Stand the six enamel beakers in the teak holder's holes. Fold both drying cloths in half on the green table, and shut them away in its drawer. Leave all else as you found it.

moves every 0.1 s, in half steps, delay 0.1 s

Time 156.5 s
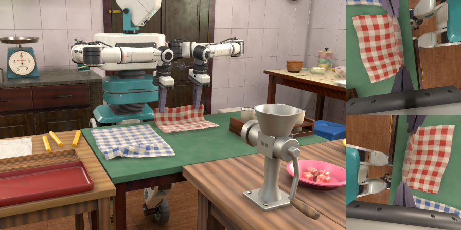C515 R487609649493598516540517410002e423540608 L527609667493598516460482590003e579540713

R477536556508500503500 L476538554508500503500e504510518
R477530553508500503500 L478530551508500503500e504508518
R479522547506500502500 L480522545506500502500
R482516539506500502500 L482516539506500502500
R488512529 L487510530
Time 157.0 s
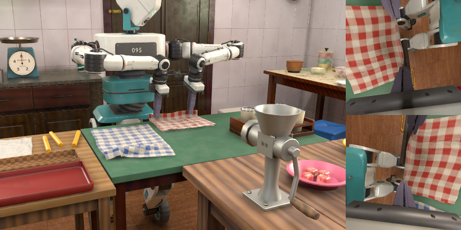C515 R481618663490597522540524411003e424547608 L521618681490597522461476589003e580544718

R493508515502500501534 L494506518502500501534
R497504508
hold
L500500500
hold
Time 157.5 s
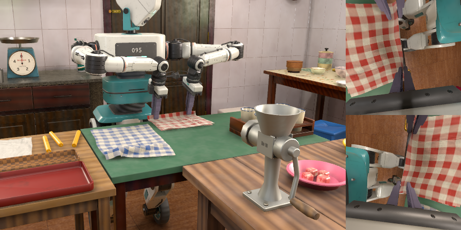C515 R479619666490597523540525412032e424549609 L520619684490597523461475589017e580545720

hold
hold
hold
hold
hold
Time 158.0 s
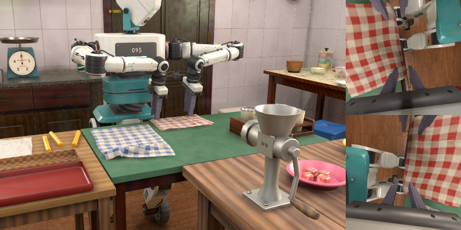C515 R479619666490597523540525412037e424549609 L520619684490597523461474589037e580545720

hold
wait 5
R501480496 L501480496
R503456492 L502456491
R502430484 L501430483
R496418472500500500524 L498418473500500500524
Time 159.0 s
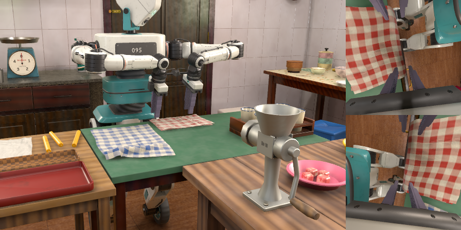C515 R480615665490597523540525412037e424546608 L520615683490597523461475589037e580543720

R480434447497502498500 L482434445498502499500
R466462423494502498500 L467462419494502498500e477470409
R456484410494502498500 L457486406492502497500e468476397
R451496406493502499500 L455496402492502497500e463482401
R450500405491502498500 L453500400492502497500e458486407
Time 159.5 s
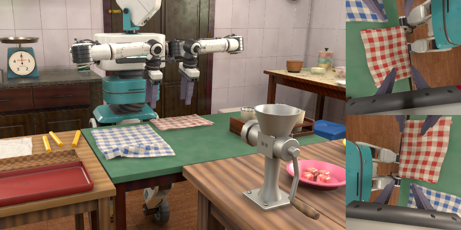C515 R473600649492598520539521410061e411538604 L514600666492598520462478590061e576535702

R451500404491504498500 L453502400491502498500
R452500405491504498500 L452502402491502498500
R451500406491502498500 L454500403490504497500
R452500405492502497500 L455500402490504497500
R451500404492504497500 L453500400490502497500
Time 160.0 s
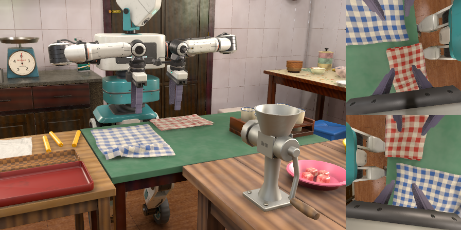C515 R460600623495599513537514408061e389539602 L501600639495599514464485592061e562533678

R451500404491504498500 L453500400490502497500e434492441
R451500406490502497500 L456500400490502497500
R451498406490502497500 L456500400490502497500
R453500408491502498500e459494511 L456502403490502497500
R460500418491502498500 L462502412491502498500
